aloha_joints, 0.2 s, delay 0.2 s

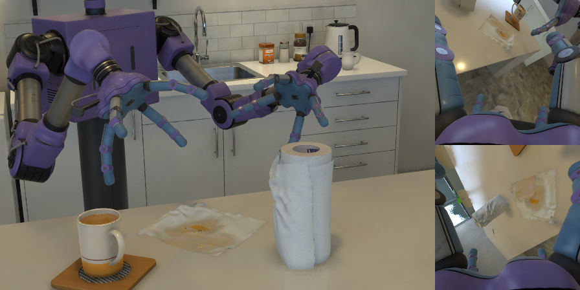R joints 44 28 102 70 -118 -73, 747 -396 1227, 74 4 -67, -35 88 -33, 195, tips 0 -137 159, 138 0 162, 0 137 162, -137 0 162. L joints 50 0 74 110 -124 160, 717 19 1179, 8 -91 -42, -6 -42 90, 195, tips 0 110 179, 145 0 159, 0 -110 179, -146 0 157. Camera 1782 -1286 1633, -67 69 -29, 72 69 -2
[0.867, 0.004, 1.284, 1.919, -2.159, 2.793, 1.00, 0.000, 0.110, 0.179, 0.145, 0.000, 0.159, 0.000, -0.110, 0.179, -0.146, 0.000, 0.157, 0.760, 0.480, 1.779, 1.216, -2.056, -1.278, 1.00, 0.000, -0.137, 0.159, 0.138, 0.000, 0.162, 0.000, 0.137, 0.162, -0.137, 0.000, 0.162]

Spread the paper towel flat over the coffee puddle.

[0.879, 0.030, 1.292, 1.930, -2.185, 2.820, 1.00, 0.000, 0.110, 0.179, 0.146, 0.000, 0.157, 0.000, -0.110, 0.179, -0.146, 0.000, 0.157, 0.812, 0.198, 1.704, 0.982, -2.113, -1.092, 1.00, 0.000, -0.137, 0.159, 0.138, 0.000, 0.161, 0.000, 0.138, 0.161, -0.138, 0.000, 0.162]
